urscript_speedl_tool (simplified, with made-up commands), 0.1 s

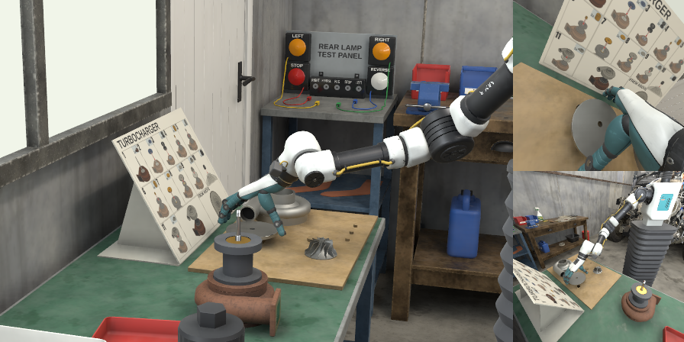R 0 614 1863, -6 100 -4, -90 -4 43, 96, tips 15 -29 113, 21 122 113, 4 123 115, -13 123 111, -29 119 90. Base. Camera 655, 0 25 97, 100 -2 0

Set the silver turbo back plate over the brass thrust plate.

speedl(in_tool([-0.002, -0.006, 0.045, 0.00, 0.00, 0.00]), a=5)
rq_move(0)
set_thumb([0.000, 0.000, 0.000])
set_index([0.000, 0.000, 0.000])
set_middle([0.000, 0.000, 0.000])
set_ring([0.000, 0.000, 0.000])
set_little([0.000, 0.000, 0.000])
set_base([0.000, 0.000, 0.00])
